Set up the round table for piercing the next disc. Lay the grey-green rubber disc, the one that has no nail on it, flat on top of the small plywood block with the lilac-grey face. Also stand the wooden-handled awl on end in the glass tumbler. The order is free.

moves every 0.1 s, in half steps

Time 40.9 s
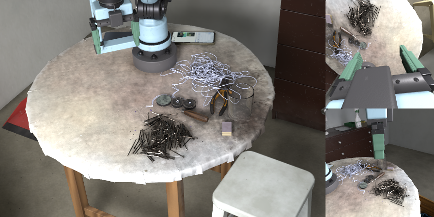C540 R459698556500600500404500473094

R500500500500500500472
R503508505500498500500
R510518513500492500500
R520534523500484500500
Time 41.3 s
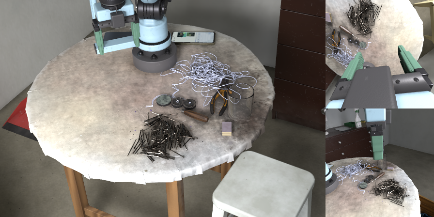C540 R460701558500600500405500470080

R528552532500474500500
R536564542500468500500
R539570547500464500500
R543574549500462500500
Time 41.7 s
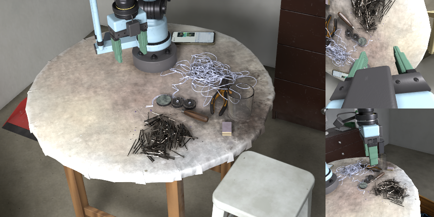C540 R467714566500600499414500449066

R540574548502462499500
R540576548502462499500
R539576547502462499500
R538576545500462500500
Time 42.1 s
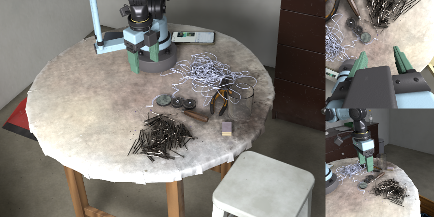C540 R476729575500600500430500428066

R537578543500462500500
R536580542500462500500
R533584541500462500500
R530582536500464500500
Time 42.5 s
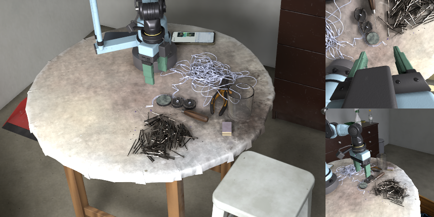C540 R482744583500600499449499414066

R524580530502466499500
R517568520502472499500
R509554511500480500500
R505532504500490500500
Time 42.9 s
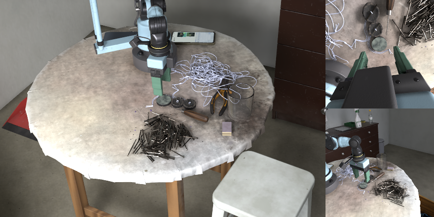C540 R486759587500600500467500405066

hold
R500502500
hold
hold
R500514500
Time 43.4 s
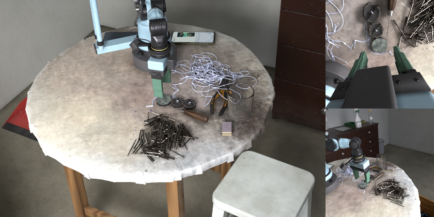C540 R486760587500600500468500405066

R500530500
R500546500
R500554500
R501546502
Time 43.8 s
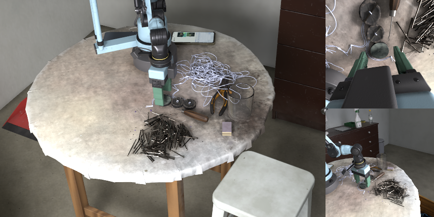C540 R486769587500600500468500405066

R501532502
R501516502
hold
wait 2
R500500500500498500460
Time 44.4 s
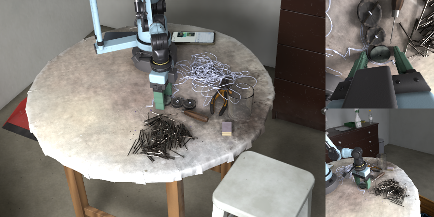C540 R486772588500600500468500405066

R500500500500498500460
R500500500500500500460
hold
R500500500500500500460
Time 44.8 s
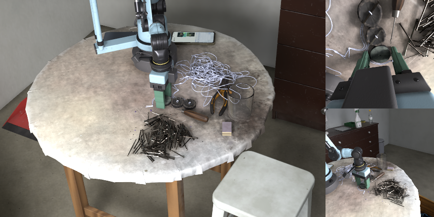C540 R486772588500600500468500405048

R500500500500500500460
R500500500500500500490
R500500500500500500490
R500500500500500500490
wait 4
R499484498
R501466497500498500500
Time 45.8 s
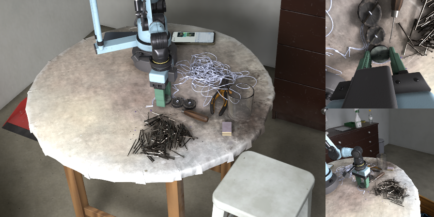C540 R486771587500600500468500405046

R508442493500490500500
R521426485500480500500
R545434466500470500500
R566454447500464500500
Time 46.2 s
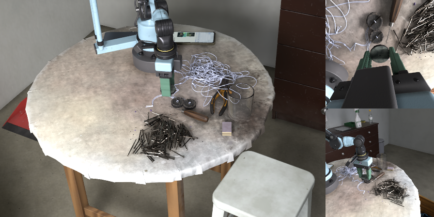C540 R492757583500600500483500401046

R582478434500462500500
R589492430499462498500
R591500430499462498500
R591500430499462498500
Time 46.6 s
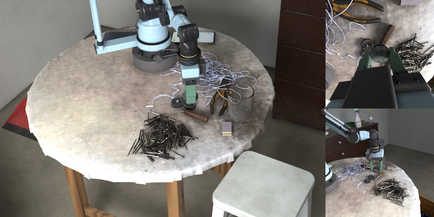C540 R509755569499600500509500400046

R589502430499462498500
R587502431499462498500
R584504434499464498500
R577506441499468498500
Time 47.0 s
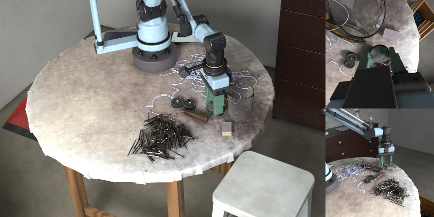C540 R526756555500600500534500406046

R557512455499476498500
R536516470500484500500
R517512485
hold
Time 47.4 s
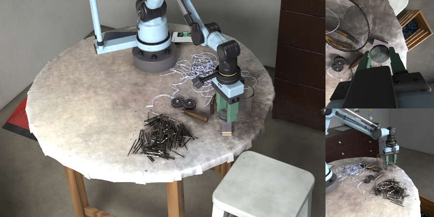C540 R532758550500600500543501410046

hold
R500500500
hold
R500506500
R500518500
R500532500
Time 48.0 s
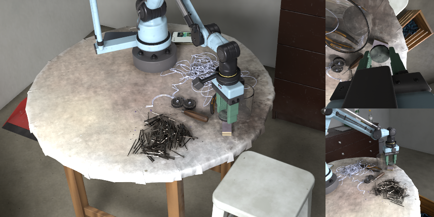C540 R532760550500600500543500410046

R502542499
R501542502
R501530502
R500518500
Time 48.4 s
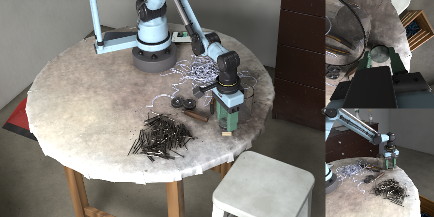C540 R532767550500600500543500410046

hold
hold
hold
R500500500500500500516
hold
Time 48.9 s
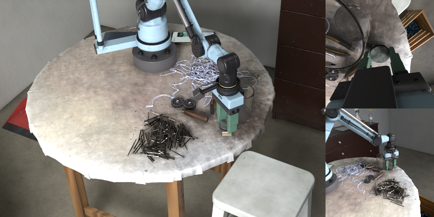C540 R532768550500600500543500410046

hold
hold
hold
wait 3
R500484500
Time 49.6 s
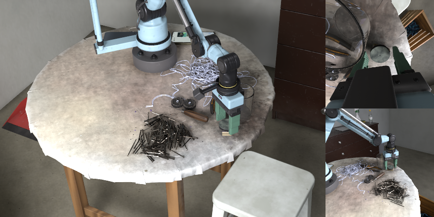C540 R532768550500600500543500410062

R498466501
R491452505499508503500
R484450512499516505500
R479464515501526509500
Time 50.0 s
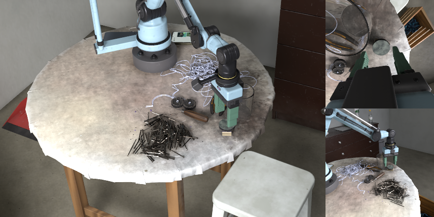C540 R531760551498600500538501408062

R476480514500534512500
R476492514501536513500
R475496517501536513500
R475498517501536513500
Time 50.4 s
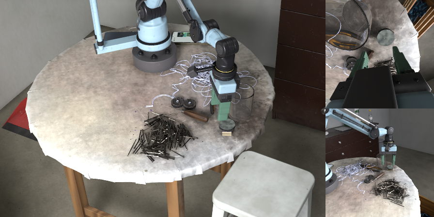C540 R526757554490599502515503401062

R475500517501538513500
R476502519501538513500
R476502519501536513500
R476502519502536515500
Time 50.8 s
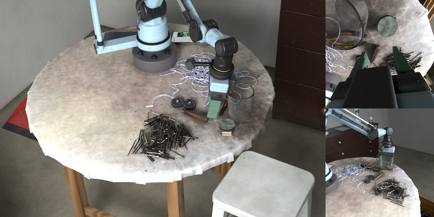C540 R521757558482598506489504401062

R477500516501536513500
R477502516501536513500
R475502517501536513500
R476502519501536513500
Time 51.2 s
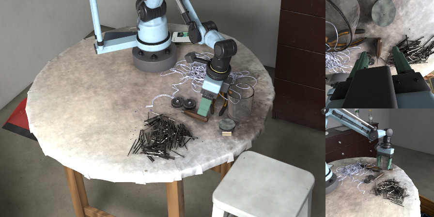C540 R516757561475596512464503407062

R478502518502534511500
R482502513501526509500
R489502509501518506500
R494502506
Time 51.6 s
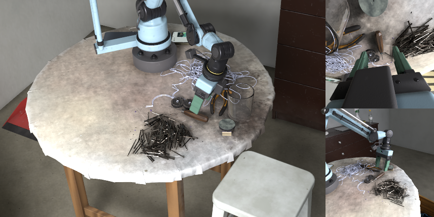C540 R513758564472594518447500415062

hold
hold
hold
R500514500500500500478
R499532498
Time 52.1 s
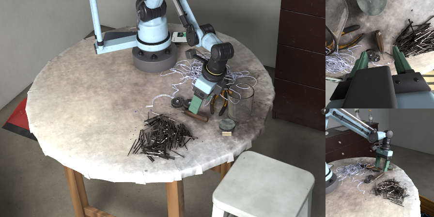C540 R513759565472594519446500416062

R499548498500502500500
R499556498
R500548500
R500534500
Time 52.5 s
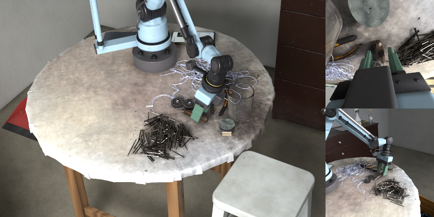C540 R512769564472594519445500416040

R500516500
R500506500
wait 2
R500500500500500500460
hold
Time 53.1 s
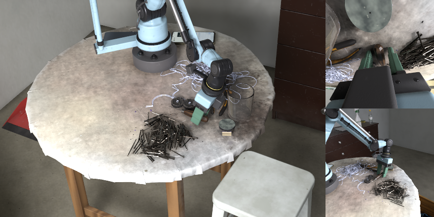C540 R512771564472594519445500416040

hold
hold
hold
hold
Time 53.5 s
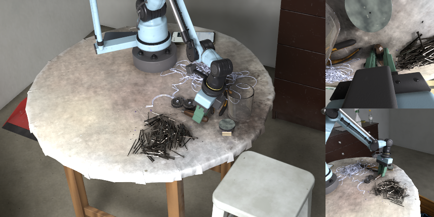C540 R512771564472594519445500416020

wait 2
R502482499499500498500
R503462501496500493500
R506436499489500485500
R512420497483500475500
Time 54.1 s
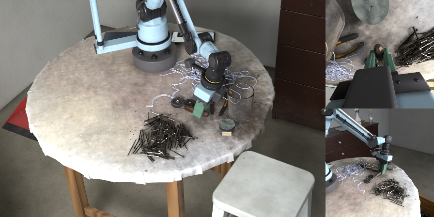C540 R513764564476596516445500416021

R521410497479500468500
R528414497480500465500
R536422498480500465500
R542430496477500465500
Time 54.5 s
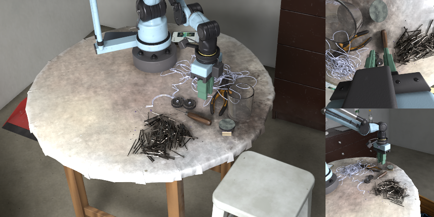C540 R518747564498600502445500416021

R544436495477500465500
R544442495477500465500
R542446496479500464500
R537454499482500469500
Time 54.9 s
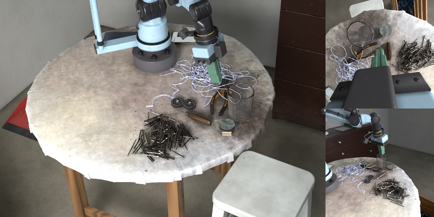C540 R526736563519597488445500416000

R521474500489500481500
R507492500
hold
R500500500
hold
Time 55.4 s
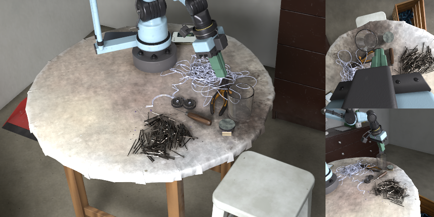C540 R530732563530594481445501416000

R500502500501500502540
R495510499503500505500
R489520497506502510500
R482534497513502518500
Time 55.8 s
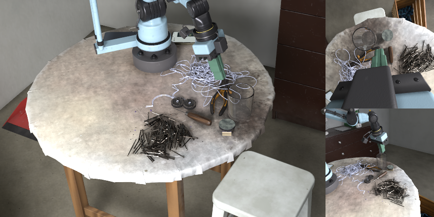C540 R528734562525595484445500417001

R475546496517502525500
R470554497520502530500
R470558497521504532500
R469558495522504533500
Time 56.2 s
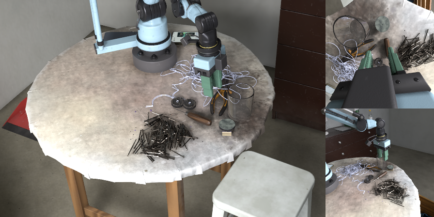C540 R522745562505600498443501418040

R469556495521504532500
R469552495521504532500
R470548497519502528500
R477540497516502523500
